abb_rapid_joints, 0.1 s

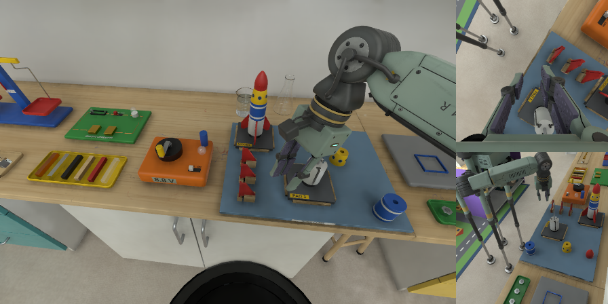R joints 90 110 -69 125 -45 93 -83, 514 -74 174, -16 23 -96, 83 55 0, 30. Torso joints 569. Base. Camera 234 12 538, 67 10 -74, 14 -99 0
MoveAbsJ [90.3,109.8,-68.6,124.8,-45.5,93.4,-82.7], vmax, fine, tool0;
g_MoveTo 29.8;
Set_torso [569.5];
Set_base [0.0,0.0,0.0];

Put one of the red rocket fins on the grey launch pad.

MoveAbsJ [90.1,109.2,-72.0,127.2,-44.9,83.8,-68.0], vmax, fine, tool0;
g_MoveTo 23.6;
Set_torso [570.9];
Set_base [0.0,-0.1,0.0];
